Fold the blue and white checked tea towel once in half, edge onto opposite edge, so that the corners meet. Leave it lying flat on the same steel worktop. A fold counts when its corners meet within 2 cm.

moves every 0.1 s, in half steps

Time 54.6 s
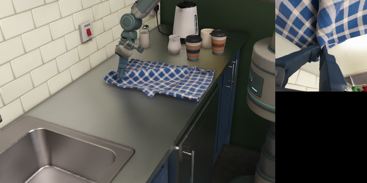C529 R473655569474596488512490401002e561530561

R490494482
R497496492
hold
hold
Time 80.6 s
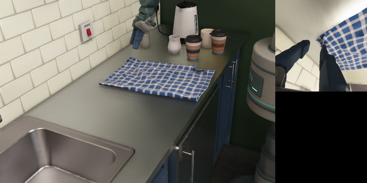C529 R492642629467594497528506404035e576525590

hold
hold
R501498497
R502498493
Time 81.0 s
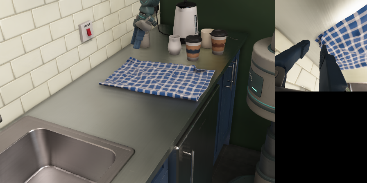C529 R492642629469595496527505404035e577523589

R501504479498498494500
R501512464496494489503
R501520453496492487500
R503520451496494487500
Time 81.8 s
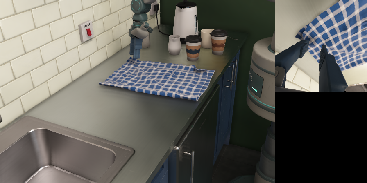C529 R492650612487598487535492407038e570530584

R501532470497496491500
R501538489
R494532515
R490520533
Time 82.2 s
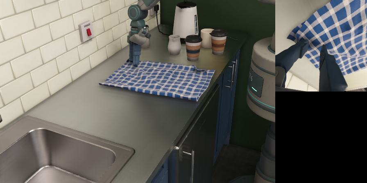C529 R491658612490599486536490407038e566537584

R487510542500500500500
R487504542
R486502540
R488504535
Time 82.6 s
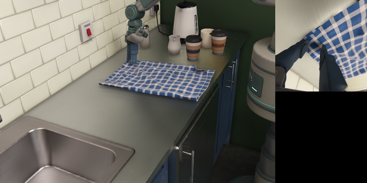C529 R487659621491598485536490407038e565546589

R494504521
hold
hold
hold
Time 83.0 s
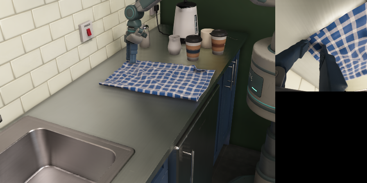C529 R487660623490599486536490407038e565549590

hold
R502502499
R501506497
R501508497
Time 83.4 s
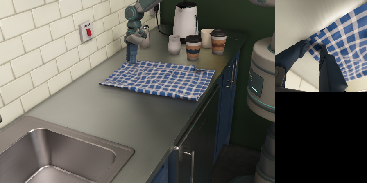C529 R487661623490599486536490407038e565550590

R501504497
hold
R503502497
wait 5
R504482499
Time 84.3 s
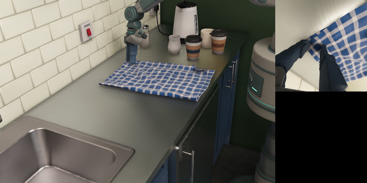C529 R487662623490599486536490407038e564550590

R503460501498500501500
R497438511491500505500
R492432521485500507500
R491438530482500508500
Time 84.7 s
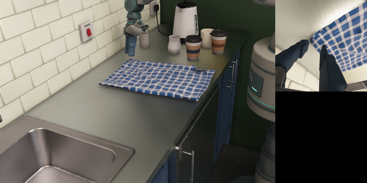C529 R485650626487597479536485408038e567547592

R490450527484500508500
R495470516489498506500
hold
R503498497498500501500
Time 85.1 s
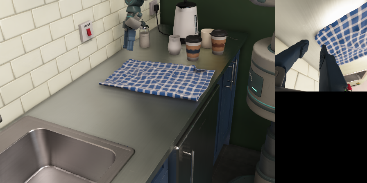C529 R484645630485595473537480409038e568551596

hold
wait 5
R503496497
hold
hold
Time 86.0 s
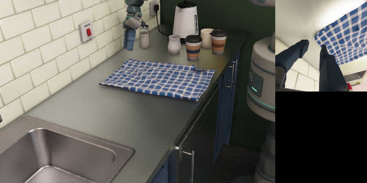C529 R484645630484595472537479409038e568552597

R513488483506506498500
R525478467511512496500
R538466448516518497500
R545462439520522496503
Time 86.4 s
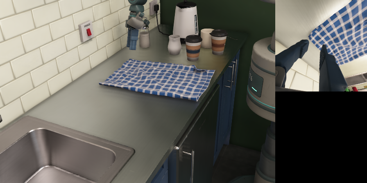C529 R489641622484597482527486405038e570536591

R550460433522526495500
R553460432521526493500
R556470439514528491500
R557480450507532489500
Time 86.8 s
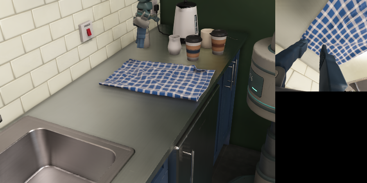C529 R500634610486599497507498400041e577515578

R558492460502534487500
R558496464498532486500
R556498465496532487500
R556498467496534487503
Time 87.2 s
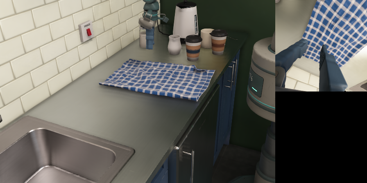C529 R511634603495600499483498402041e580508573

R558498466496534487500
R556496467496532487500
R556498465496532487500
R554498465496532487500
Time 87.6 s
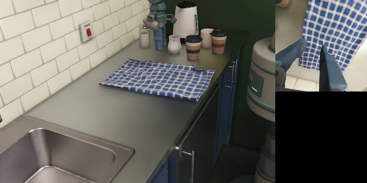C529 R522634596503600496460498409044e583504570

R556498465496534487500
R558498466496534487500
R562504471494534489503
R566512476492534494500
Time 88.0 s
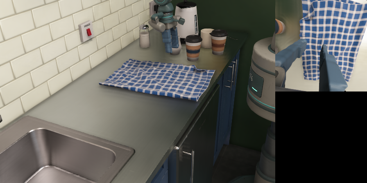C529 R534635590510599491438499421044e586500569

R568518482491534499500
R571520485490534501500
R572522487490534501500
R572524487490532501500
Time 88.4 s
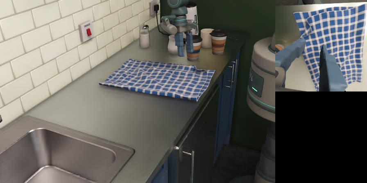C529 R549640587506598482421493439047e591497572

R567522486492530501500
R561520488492528501503
R549516490494524500500
R537512492496518499500
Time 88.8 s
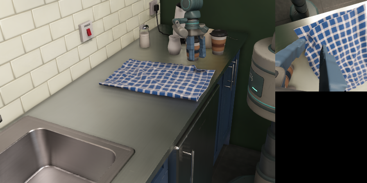C529 R560644585501597476411490456050e595497576

R520504496
R508498497500502500500
hold
hold
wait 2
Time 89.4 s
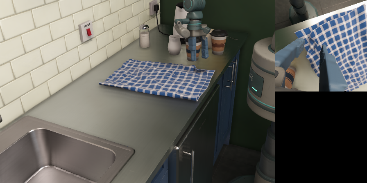C529 R562645585501597475410490458050e596496577

hold
hold
R501500497
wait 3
R501516497499500503500
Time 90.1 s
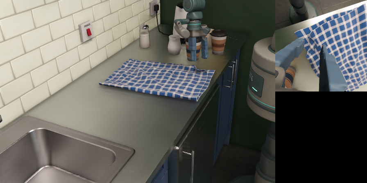C529 R561645585501597475410490458050e596497577

R501534496
R501546496
R501544496501500502500
R503542495
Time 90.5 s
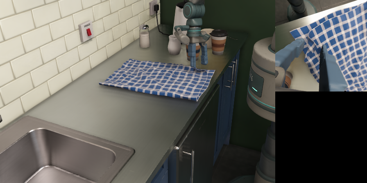C529 R561654584499597475410489458050e591502581

R503536497
R502522499
R502506499
hold
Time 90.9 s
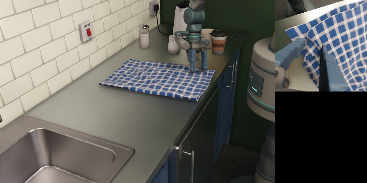C529 R561659584499597475410488458050e588506583

hold
R511498503500502500485
R521500508498502501472
R527500510497500505500
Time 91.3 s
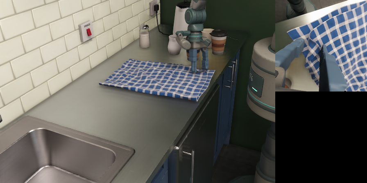C529 R563659585499597474410488459050e589506584

R527500510498500507462
R524498509496502508500
R519498506496502508488
R515498506498502507500
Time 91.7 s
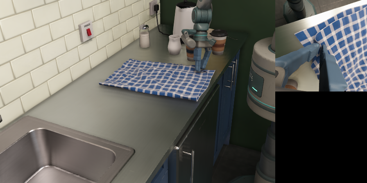C529 R567659587494596472410483460008e592506589

R513498502497502505500
R508498499
hold
hold
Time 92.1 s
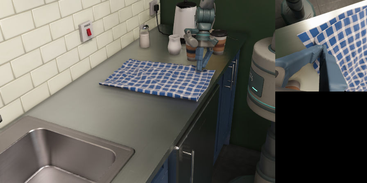C529 R569659588491595471410479461000e594506590

hold
R504498499
hold
hold
R507498496
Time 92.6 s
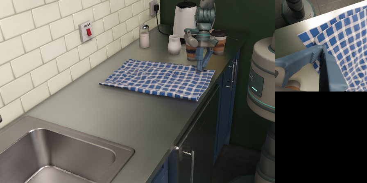C529 R569659588491595471410480461000e594506590

R512496492
R516496491
R518496490
R518496490
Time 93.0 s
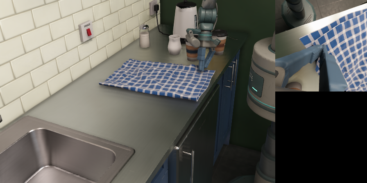C529 R572659587491595471410480461000e595505590

R515496493
R511496494
hold
hold
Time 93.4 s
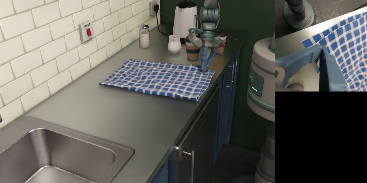C529 R574659586491595471410480461000e595504590

hold
R513500500
R524500503
R528498503
R527498506
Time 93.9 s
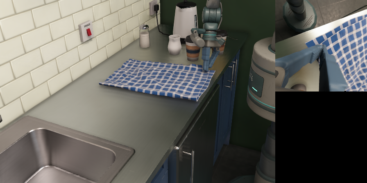C529 R577659587491595471410479461000e597504592

R528500503
R528500503
R528500503
R527500504
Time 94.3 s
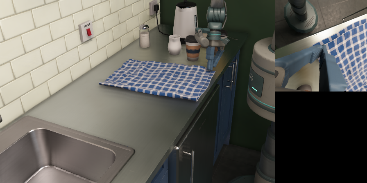C529 R582659588491595471410479461000e600504594

R520500502
R508498499
hold
hold
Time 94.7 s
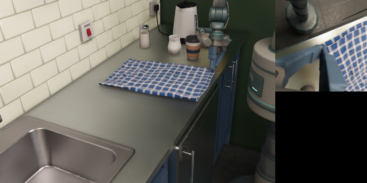C529 R584659588491595471410479461000e601504595

R503482497504492494517
R506468498508482487520
R504462499511476484500
R503468503511474482500
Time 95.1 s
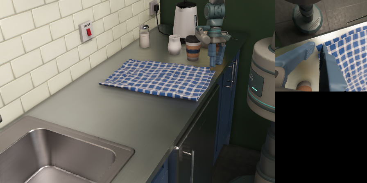C529 R585654588501597475414488451020e601499589

R499480509513474483500
R493494511514472485500
R489500512515470487500
R489502512515470489500
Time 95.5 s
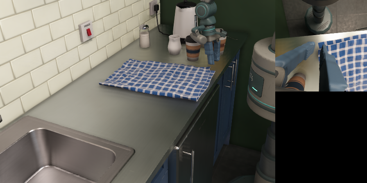C529 R583653591515598486425502434020e596499582

R487500513515470489500
R489500512515470489500
R487500513515470487500
R489500512513472487500
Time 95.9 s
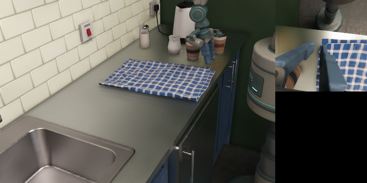C529 R581653594525597500441516421020e590500577

R487500513513474489500
R490500509512478492500
hold
R500498500502496499500
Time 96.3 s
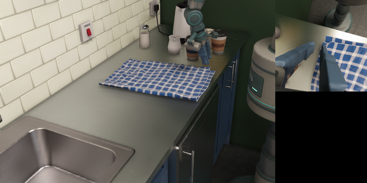C529 R578654596531595512455525414020e586502574

hold
hold
R504510501501498504500
R506522506504496505500
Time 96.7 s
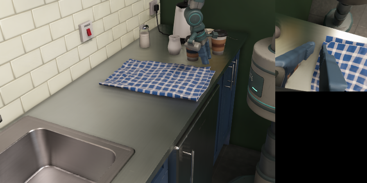C529 R578654596529595512455525414020e586503574

R507528508504496505500
R506524506504496505500
R505514503
hold
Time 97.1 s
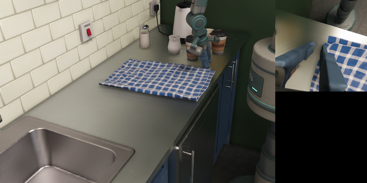C529 R579660598526595515457525413020e584506576

R502498499501500502500
hold
hold
hold
